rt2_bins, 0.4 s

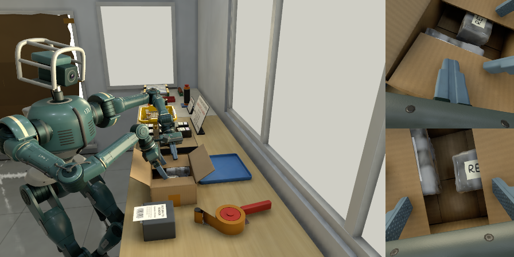R 482 140 102, 33 29 -90, 64 -77 -2, 110. L 468 246 109, 59 -49 -65, -65 -76 -1, 0. Base. Camera 1119 -663 690, -48 80 -36, 86 52 -1

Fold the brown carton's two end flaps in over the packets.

0 128 128 128 128 128 128 0 130 193 123 128 128 128 255 128 128 128
